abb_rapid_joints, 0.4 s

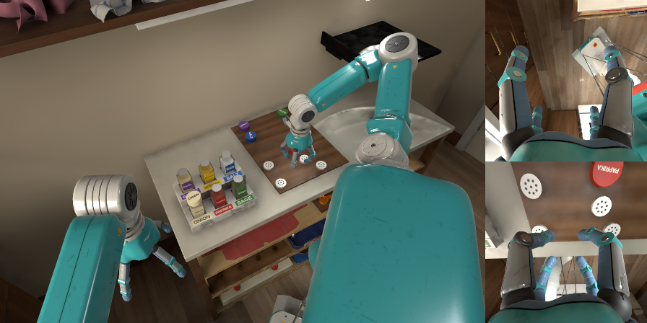R joints 60 112 -77 137 -89 64 39, 274 -432 864, 0 0 -100, -100 -2 0, 51, tips 0 -32 123, 33 0 123, 0 32 123, -32 0 123. L joints 111 50 -76 93 -65 97 -22, 444 126 1088, 0 0 -100, 0 -100 0, 126, tips 0 73 123, 73 0 123, 0 -73 123, -73 0 123. Torso joints 382. Base. Camera 153 285 1659, 28 -60 -75, -93 -36 -5
T_ROB_R: MoveAbsJ [60.4,112.1,-76.7,137.2,-88.6,63.5,39.0], vmax, fine, tool0;
T_ROB_R: g_MoveTo 50.6;
T_ROB_R: Set_thumb [0.0,-31.7,123.0];
T_ROB_R: Set_index [32.5,0.0,123.4];
T_ROB_R: Set_middle [0.0,32.3,122.9];
T_ROB_R: Set_ring [-32.2,0.0,123.1];
T_ROB_L: MoveAbsJ [111.1,49.7,-75.9,92.5,-65.0,96.8,-21.8], vmax, fine, tool0;
T_ROB_L: g_MoveTo 126.1;
T_ROB_L: Set_thumb [0.0,72.7,123.1];
T_ROB_L: Set_index [72.8,0.0,123.1];
T_ROB_L: Set_middle [0.0,-72.8,123.1];
T_ROB_L: Set_ring [-72.8,0.0,123.1];
Set_torso [381.8];
Set_base [0.0,0.0,0.0];

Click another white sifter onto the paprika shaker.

T_ROB_R: MoveAbsJ [54.1,124.5,-90.3,136.7,-92.8,48.3,1.7], vmax, fine, tool0;
T_ROB_R: Set_thumb [0.0,-31.6,123.1];
T_ROB_R: Set_index [33.0,0.0,123.3];
T_ROB_R: Set_middle [0.0,32.9,122.9];
T_ROB_R: Set_ring [-32.0,0.0,123.0];
T_ROB_L: MoveAbsJ [111.0,49.7,-76.0,92.7,-65.2,96.6,-21.8], vmax, fine, tool0;
Set_torso [383.1];
Set_base [0.1,0.0,0.0];
